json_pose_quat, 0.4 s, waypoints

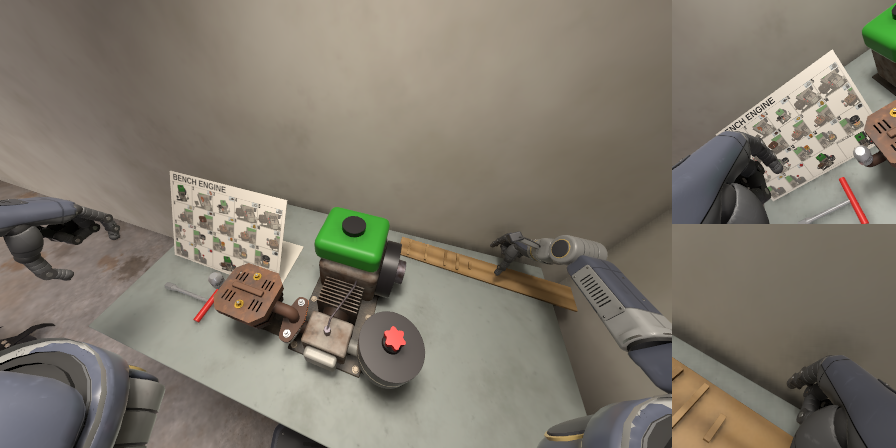R 567 -475 67, 5 17 -98, 97 -24 0, 66, tips 15 -8 124, 15 102 125, 6 44 75, -10 40 66, -21 39 60. L 297 433 363, 0 -1 -100, -98 18 0, 44, tips 15 -6 120, 15 -88 122, 7 -44 74, -10 -40 66, -21 -39 59. Base. Head 5 47. Camera 112 6 672, 68 6 -73, 8 -100 0
{"right": {"position": [0.567, -0.475, 0.067], "rotation": [0.053, -0.784, -0.614, -0.070], "gripper": 0.066, "thumb": [0.015, -0.008, 0.124], "index": [0.015, 0.102, 0.125], "middle": [0.006, 0.044, 0.075], "ring": [-0.010, 0.040, 0.066], "little": [-0.021, 0.039, 0.060]}, "left": {"position": [0.297, 0.433, 0.363], "rotation": [0.004, 0.642, -0.767, 0.001], "gripper": 0.044, "thumb": [0.015, -0.006, 0.120], "index": [0.015, -0.088, 0.122], "middle": [0.007, -0.044, 0.074], "ring": [-0.010, -0.040, 0.066], "little": [-0.021, -0.039, 0.059]}, "base": [0.000, 0.000, 0.000], "head": [0.082, 0.821]}

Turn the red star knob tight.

{"right": {"position": [0.548, -0.473, 0.022], "rotation": [0.048, -0.806, -0.585, -0.073], "gripper": 0.067, "thumb": [0.015, -0.009, 0.124], "index": [0.015, 0.103, 0.125], "little": [-0.021, 0.039, 0.059]}, "left": {"gripper": 0.045, "index": [0.015, -0.087, 0.121], "middle": [0.007, -0.043, 0.074]}}
